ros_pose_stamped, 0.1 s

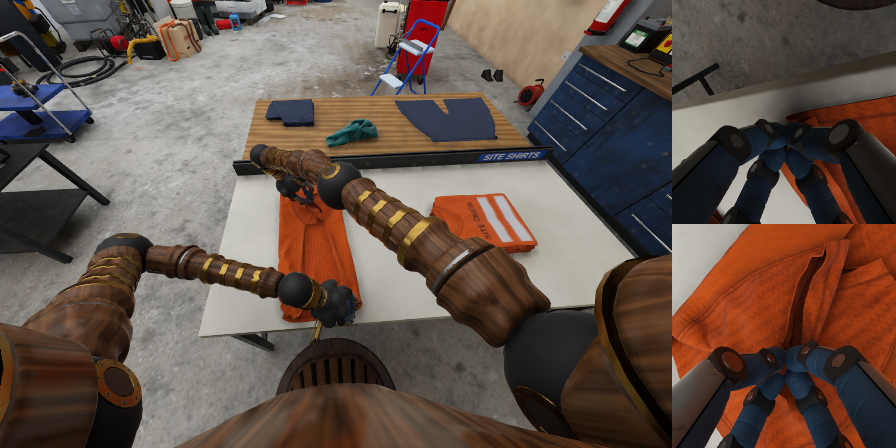R 781 59 49, 1 -50 -87, -2 87 -50, 4, tips 0 -10 180, 12 2 180, 0 14 180, -12 2 180. L 294 -66 41, 1 -50 -87, -36 81 -47, 0, tips 0 11 179, 8 1 180, -1 -8 181, -14 -2 178. Base. Head -5 55. Camera 109 -4 806, 57 -5 -82, -9 -100 0
right_pose: {position: {x: 0.7809, y: 0.0587, z: 0.0487}, orientation: {x: -0.011, y: 0.966, z: -0.259, w: 0.002}}
right_gripper: {position: 0.0040}
right_thumb: {thumb_x: 0.0000, thumb_y: -0.0098, thumb_z: 0.1797}
right_index: {index_x: 0.0118, index_y: 0.0017, index_z: 0.1796}
right_middle: {middle_x: 0.0004, middle_y: 0.0138, middle_z: 0.1803}
right_ring: {ring_x: -0.0123, ring_y: 0.0020, ring_z: 0.1801}
left_pose: {position: {x: 0.2942, y: -0.0659, z: 0.0407}, orientation: {x: 0.178, y: -0.950, z: 0.254, w: 0.043}}
left_gripper: {position: 0.0000}
left_thumb: {thumb_x: 0.0000, thumb_y: 0.0110, thumb_z: 0.1790}
left_index: {index_x: 0.0082, index_y: 0.0008, index_z: 0.1796}
left_middle: {middle_x: -0.0009, middle_y: -0.0084, middle_z: 0.1810}
left_ring: {ring_x: -0.0137, ring_y: -0.0016, ring_z: 0.1780}
base: {forward: 0.0000, left: 0.0000, turn_left: 0.000}
head: {pan: -0.087, tilt: 0.958}

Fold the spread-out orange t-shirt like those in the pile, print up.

right_pose: {position: {x: 0.7809, y: 0.0591, z: 0.0479}, orientation: {x: -0.011, y: 0.966, z: -0.259, w: 0.002}}
right_gripper: {position: 0.0000}
right_thumb: {thumb_x: 0.0000, thumb_y: 0.0235, thumb_z: 0.1556}
right_index: {index_x: -0.0302, index_y: 0.0001, index_z: 0.1433}
right_middle: {middle_x: 0.0005, middle_y: -0.0309, middle_z: 0.1426}
right_ring: {ring_x: 0.0327, ring_y: 0.0002, ring_z: 0.1426}
left_pose: {position: {x: 0.2937, y: -0.0599, z: 0.0423}, orientation: {x: 0.178, y: -0.950, z: 0.254, w: 0.043}}
left_thumb: {thumb_x: 0.0000, thumb_y: -0.0200, thumb_z: 0.1557}
left_index: {index_x: -0.0343, index_y: -0.0001, index_z: 0.1418}
left_middle: {middle_x: 0.0002, middle_y: 0.0387, middle_z: 0.1410}
left_ring: {ring_x: 0.0268, ring_y: -0.0002, ring_z: 0.1458}
head: {pan: -0.089, tilt: 0.959}
